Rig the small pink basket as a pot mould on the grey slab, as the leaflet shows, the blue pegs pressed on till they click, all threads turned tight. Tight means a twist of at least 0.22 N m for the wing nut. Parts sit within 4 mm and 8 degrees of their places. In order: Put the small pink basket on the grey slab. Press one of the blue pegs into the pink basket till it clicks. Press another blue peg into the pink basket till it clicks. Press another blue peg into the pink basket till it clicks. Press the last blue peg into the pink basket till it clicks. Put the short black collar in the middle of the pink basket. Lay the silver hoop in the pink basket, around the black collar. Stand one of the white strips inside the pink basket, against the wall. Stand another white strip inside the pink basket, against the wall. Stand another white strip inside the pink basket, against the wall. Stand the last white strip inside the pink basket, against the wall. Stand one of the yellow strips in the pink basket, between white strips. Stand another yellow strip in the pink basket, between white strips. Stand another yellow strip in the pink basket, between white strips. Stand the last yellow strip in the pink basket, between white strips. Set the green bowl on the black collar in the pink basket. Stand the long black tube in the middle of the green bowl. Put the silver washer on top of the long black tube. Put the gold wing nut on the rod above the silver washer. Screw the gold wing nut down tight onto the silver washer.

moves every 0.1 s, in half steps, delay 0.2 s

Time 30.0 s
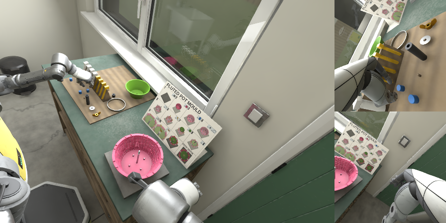C544 R530634293500600500579500561104t509490633i525612635m506613635r489613631e462587205 L406702484496594534401500488013t515470634i516429635m507453580r489456571e308689440

hold
hold
L500512500
L501526499
L501534499500502500500
L500534500
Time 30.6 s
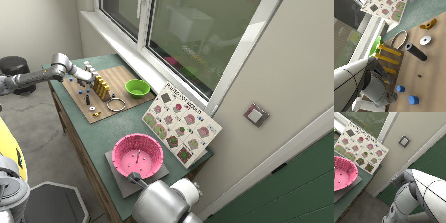C544 R530634293500600500579500561104t509490633i525612635m506613635r489613631e462587205 L406703484496594534401500488013t515470634i516429635m507453580r489456571e308690439

L497526500500500500500
L497516500
L499506499
hold
hold
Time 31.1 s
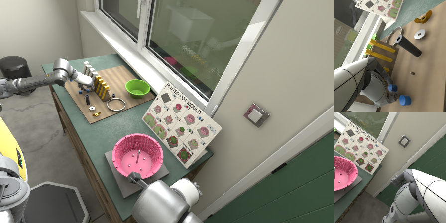C544 R530634293500600500579500561104t509490633i525612635m506613635r489613631e462587205 L407711484496594534401500488013t515470634i516429635m507453580r489456571e308693436

Lt500498500i500501500
Lt501495500i501504500
hold
Lt501496500i501505500
Lt500496500i500505500
Li500505500
Lt500501500i500502500
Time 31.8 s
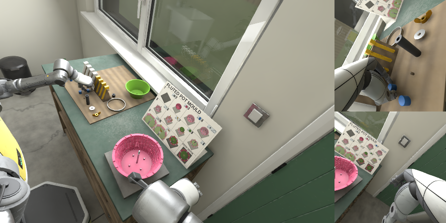C544 R530634293500600500579500561104t509490633i525612635m506613635r489613631e462587205 L407711484496594534401500488007t516466634i517432636m507453580r489456571e308693436

Lt500495499i501506498m500500499
Lt501490497i502511496m500500496r500500497
Lt501485495i502514495
Lt501486495m500500496r500500497
Lt501488496i502511496m500500497r500500497
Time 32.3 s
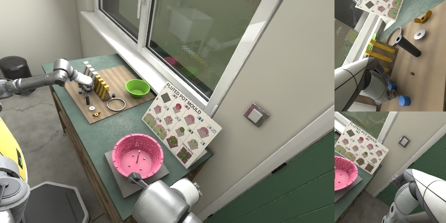C544 R530634293500600500579500561104t509490633i525612635m506613635r489613631e462587205 L407711484496594534401500489005t516465634i517435635m507453579r489456570e308693436

Lt501488496i502512496m500500497r500500497
Lt501488496m500500497r500500497
Lt501488497m500500497r500499497
L497496500t501487496i502513496m500500497r500499497
L497480500t501487496m500500497r500499497
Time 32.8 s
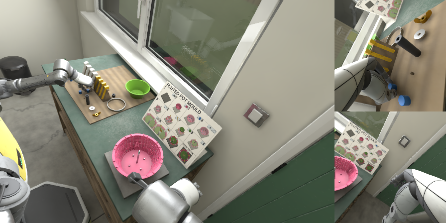C544 R530634293500600500579500561104t509490633i525612635m506613635r489613631e462587205 L407711484496594534401500488004t516463634i517435635m507453574r489456565e308693436

L497456500t501487496m500500497r500499497
L500420500t500492498i501509498m500499497e512468536
L500392500t500495499i501506499r500499499e517452550
L499378499t500493498i501508498m500499500e518440557
L501378501t500491498i501509497e524434557
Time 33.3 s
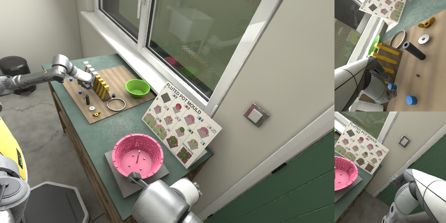C544 R530634293500600500579500561104t509490633i525612635m506613635r489613631e462587205 L407702484496594534401500488004t516463634i517435635m507452569r489454561e309689440

L515402513t501490497i502511496e535442552
L532436528t500488497i502512496m500500499
L554478548t500490497i502510497
L569512561t500491497i501509497
L579532569500502500500t500490497i501510497
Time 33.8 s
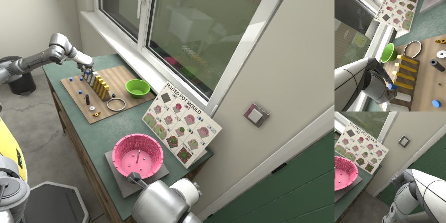C544 R530634293500600500579500561104t509490633i525612635m506613635r489613631e462587205 L410675487496594534401500489005t516464634i517435635m507451568r489454560e316674454

L584540572t501489496i502512496
L582544569t500487496i502513496e585516508
L572548561t500487496i502514496
L548568540t500487496i502514495
L522586518t500487496
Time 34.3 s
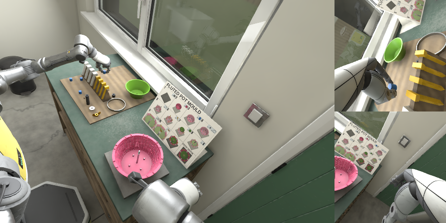C544 R530634293500600500579500561104t509490633i525612635m506613635r489613631e462587205 L432683506495594532401498489004t516463634i517435635m507451568r489454560e337674460

L504580504t500487496
L499560501t500487496
L497540500t500489497i502511497
L499524499t499494498i501507498
L499510499501500499500t499495499i501506499m500500501
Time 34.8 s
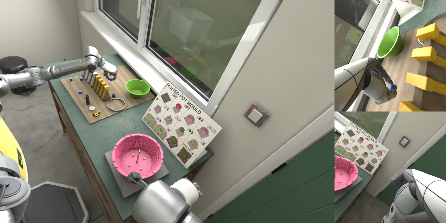C544 R530634293500600500579500561104t509490633i525612635m506613635r489613631e462587205 L439702512496594533401499489004t516463634i517435635m507451567r489454560e343681457

Lt499495499m500501502r500500501
Lt499495499
Lt499494499i501507498r500501502
L499500499t500494498m500500501
L497508497503500497500t500494498
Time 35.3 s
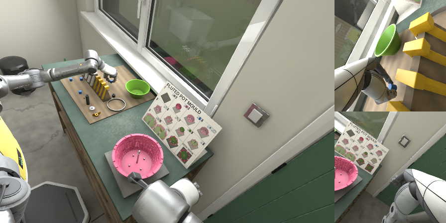C544 R530634293500600500579500561104t509490633i525612635m506613635r489613631e462587205 L439705512496594534401500489005t516464634i517434636m507452569r489454561e342683456

L496516496504500493500t500494498i501506498
L494520497507500490500t500494499
L494522497506500492500t500494499
L497516497503500494500t500494498
L499510499t500494498
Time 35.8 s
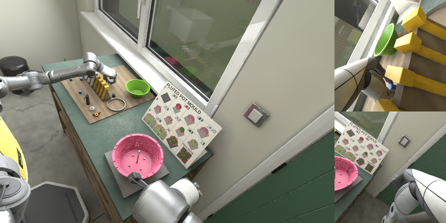C544 R530634293500600500579500561104t509490633i525612635m506613635r489613631e462587205 L439708511500593537401504489004t516464634i517435636m507452570r489455562e340686453

Lt500494498
Lt500494499
Lt500494499
Lt500494498
Lt500494498
